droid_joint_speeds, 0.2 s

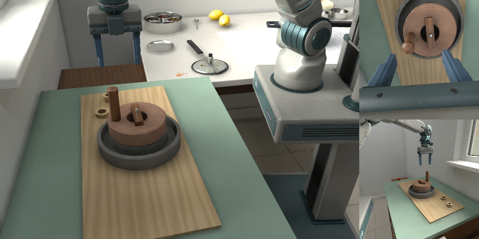R joints -27 31 -2 74 1 75 105, 579 251 258, 0 0 -100, -99 -17 0, 70. Torso joints 455. Camera 450 1011 602, -1 -83 -56, -100 2 0

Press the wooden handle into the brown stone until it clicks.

[-0.03, -0.51, -0.01, 0.89, -0.01, -0.38, 0.01, 0.36, 0.000]
